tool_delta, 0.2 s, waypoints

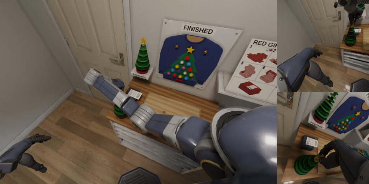R -136 569 483, 1 100 0, 74 -1 67, 5, tips 14 36 124, 24 54 125, 6 57 125, -10 42 56, -22 42 51. L -363 489 100, 24 97 9, 37 0 -93, 96, tips 15 12 123, 21 -106 124, 4 -106 125, -13 -107 122, -28 -104 102. Base. Head -22 50. Camera 855, 0 77 64, 100 0 0

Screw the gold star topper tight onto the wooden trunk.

R502499503500500500495t506522491i498489495m499489495r500500500l501499501 L500499500500501500500 B500500500
